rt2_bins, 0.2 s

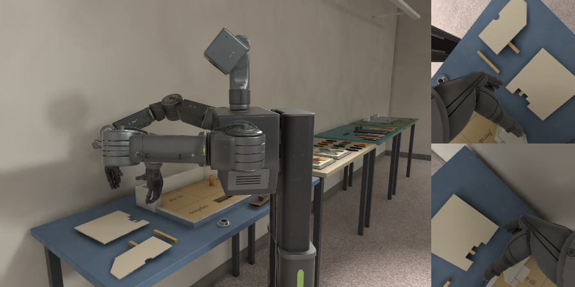R 522 -326 136, -49 51 -70, 49 -51 -71, 81, tips 13 -10 103, 18 89 104, 3 90 105, -11 90 102, -24 88 86. L 394 -189 139, 54 -59 -60, 42 -43 80, 81, tips 13 10 103, 18 -89 104, 3 -90 105, -11 -90 102, -24 -88 86. Base. Camera 187 930 527, -6 -98 -19, -100 6 -2

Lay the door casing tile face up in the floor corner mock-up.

0 128 128 128 128 128 128 0 128 128 128 128 128 128 128 128 128 128 128 128 128 128 128 128 128 128 128 128 128 0 128 128 128 128 128 128 128 128 128 128 128 128 128 128 128 139 139 139
